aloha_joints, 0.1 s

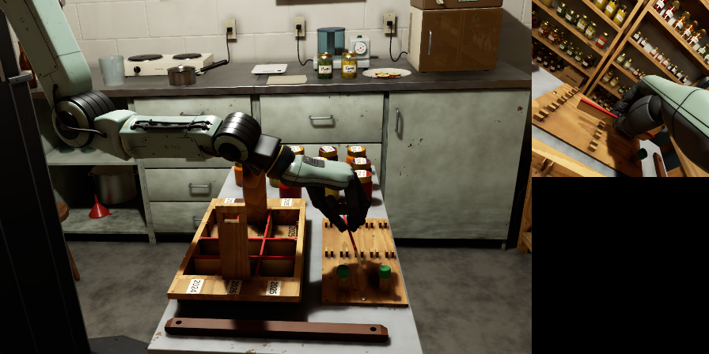R joints -1 13 82 24 -43 -28, 724 91 90, 31 11 -94, 89 32 33, 0, tips 19 48 149, 32 64 150, 8 66 149, -13 49 73. Torso joints 749. Base. Camera 952 -715 531, -40 83 -38, 91 42 -5
[-0.017, 0.225, 1.427, 0.411, -0.742, -0.495, 0.00, 0.019, 0.048, 0.149, 0.032, 0.064, 0.150, 0.008, 0.066, 0.149, -0.013, 0.049, 0.073, 0.749, 0.000, 0.000, 0.000]

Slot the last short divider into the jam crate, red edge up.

[-0.016, 0.225, 1.448, 0.403, -0.763, -0.484, 0.00, 0.022, 0.074, 0.138, 0.028, 0.051, 0.145, 0.007, 0.055, 0.144, -0.013, 0.050, 0.070, 0.749, 0.000, 0.000, 0.000]
